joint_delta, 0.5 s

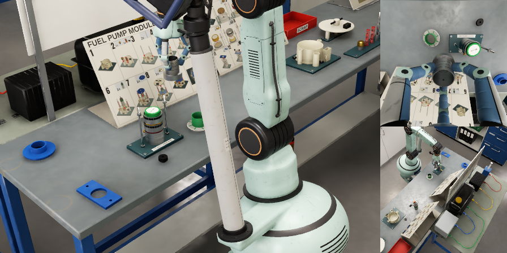R joints 1 -14 103 0 79 -61, 334 -9 234, 0 -1 -100, 50 87 -1, 37, tips 0 -27 146, 23 13 145, -23 13 146. Torso joints 144. Base. Camera -821 972 910, 64 -57 -51, -69 -72 -5

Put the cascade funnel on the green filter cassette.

R316496540469469688485t500511496i488492495m514491494 B500500500
